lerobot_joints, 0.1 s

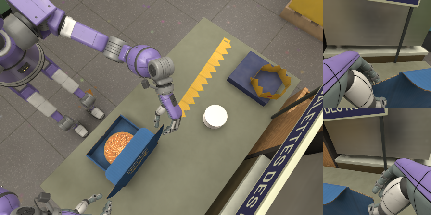R joints 125 41 -89 61 113 -49 26, 708 -167 251, -1 64 -77, 100 1 -1, 21, tips 15 29 125, 21 66 125, 4 65 125, -12 65 122. L joints 92 21 -16 67 56 -79 28, 703 145 226, 0 -64 -77, -100 -1 1, 23, tips 15 -28 124, 21 -66 125, 4 -65 125, -12 -66 122. Torso joints 391. Base. Camera 825 -4 1018, -20 25 -95, 79 61 0
{"right_j1.pos": 125.0, "right_j2.pos": 40.9, "right_j3.pos": -88.8, "right_j4.pos": 61.0, "right_j5.pos": 113.3, "right_j6.pos": -48.6, "right_j7.pos": 26.3, "right_grip.pos": 22, "right_thumb_x.pos": 15.0, "right_thumb_y.pos": 29.2, "right_thumb_z.pos": 124.6, "right_index_x.pos": 20.9, "right_index_y.pos": 65.9, "right_index_z.pos": 125.2, "right_middle_x.pos": 3.6, "right_middle_y.pos": 65.4, "right_middle_z.pos": 125.2, "right_ring_x.pos": -12.5, "right_ring_y.pos": 65.3, "right_ring_z.pos": 121.8, "left_j1.pos": 92.0, "left_j2.pos": 21.0, "left_j3.pos": -16.4, "left_j4.pos": 66.8, "left_j5.pos": 55.6, "left_j6.pos": -79.1, "left_j7.pos": 27.8, "left_grip.pos": 24, "left_thumb_x.pos": 15.3, "left_thumb_y.pos": -27.8, "left_thumb_z.pos": 124.1, "left_index_x.pos": 20.7, "left_index_y.pos": -65.5, "left_index_z.pos": 125.0, "left_middle_x.pos": 3.8, "left_middle_y.pos": -65.2, "left_middle_z.pos": 125.3, "left_ring_x.pos": -12.2, "left_ring_y.pos": -65.6, "left_ring_z.pos": 121.6, "t1.pos": 391.2, "forward.pos": 0.0, "left.pos": 0.0, "turn_left.pos": 0.0}

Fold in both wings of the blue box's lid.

{"right_j1.pos": 123.0, "right_j2.pos": 39.9, "right_j3.pos": -89.3, "right_j4.pos": 62.6, "right_j5.pos": 111.6, "right_j6.pos": -46.0, "right_j7.pos": 28.0, "right_grip.pos": 14, "right_thumb_x.pos": 15.0, "right_thumb_y.pos": 34.2, "right_thumb_z.pos": 124.6, "right_index_x.pos": 20.9, "right_index_y.pos": 61.9, "right_index_z.pos": 125.2, "right_middle_x.pos": 3.6, "right_middle_y.pos": 60.4, "right_middle_z.pos": 125.2, "right_ring_x.pos": -12.5, "right_ring_y.pos": 59.3, "right_ring_z.pos": 121.8, "left_j1.pos": 91.5, "left_j2.pos": 21.0, "left_j3.pos": -16.5, "left_j4.pos": 67.6, "left_j5.pos": 55.2, "left_j6.pos": -78.8, "left_j7.pos": 28.5, "left_grip.pos": 17, "left_thumb_x.pos": 15.3, "left_thumb_y.pos": -29.9, "left_thumb_z.pos": 124.1, "left_index_x.pos": 20.7, "left_index_y.pos": -61.5, "left_index_z.pos": 125.0, "left_middle_x.pos": 3.8, "left_middle_y.pos": -60.2, "left_middle_z.pos": 125.3, "left_ring_x.pos": -12.2, "left_ring_y.pos": -60.6, "left_ring_z.pos": 121.6, "t1.pos": 391.1, "forward.pos": 0.0, "left.pos": 0.1, "turn_left.pos": 0.0}
